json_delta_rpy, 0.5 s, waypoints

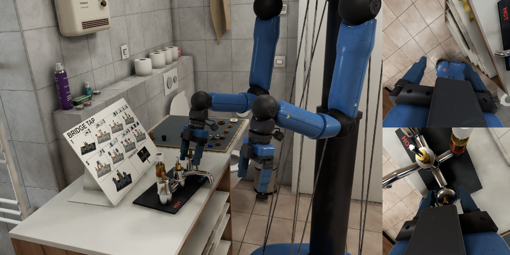R 519 -107 984, 33 11 -94, 32 -95 0, 60. L 464 215 1033, 20 0 -98, 0 -100 0, 94. Base. Camera 1003 980 1564, -39 -85 -36, -90 44 -7

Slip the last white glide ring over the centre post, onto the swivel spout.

{"right": {"position": {"x": -1.4, "y": -2.7, "z": 47.9}}, "left": {"position": {"x": -0.1, "y": -0.2, "z": -0.1}}, "base": {"forward": 0.0, "left": 0.1, "turn_left": 0.0}}
